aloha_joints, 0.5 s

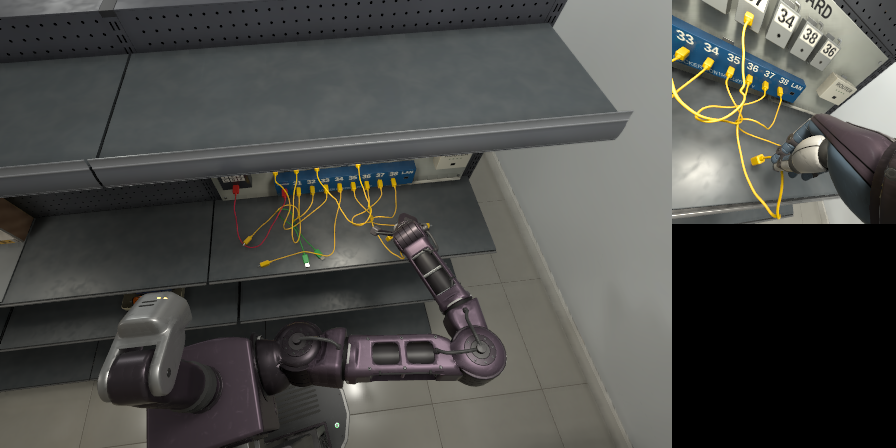R joints 75 114 -80 121 67 -54 59, 334 -485 1172, 9 11 -99, 78 -63 0, 0, tips 11 36 105, 18 40 105, 3 42 107, -11 38 102, -23 40 92. Torso joints 835. Base. Camera -48 -202 2001, 48 -13 -87, -28 -96 -1
[1.311, 1.988, -1.403, 2.115, 1.163, -0.951, 1.036, 0.00, 0.011, 0.036, 0.105, 0.018, 0.040, 0.105, 0.003, 0.042, 0.107, -0.011, 0.038, 0.102, -0.023, 0.040, 0.092, 0.835, 0.000, 0.000, 0.000]

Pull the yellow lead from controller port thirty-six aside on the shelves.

[1.363, 2.024, -1.380, 1.953, 1.711, -0.851, 0.317, 0.00, 0.015, 0.054, 0.099, 0.017, 0.032, 0.101, 0.004, 0.034, 0.103, -0.011, 0.038, 0.102, -0.023, 0.040, 0.092, 0.835, 0.000, 0.000, 0.000]
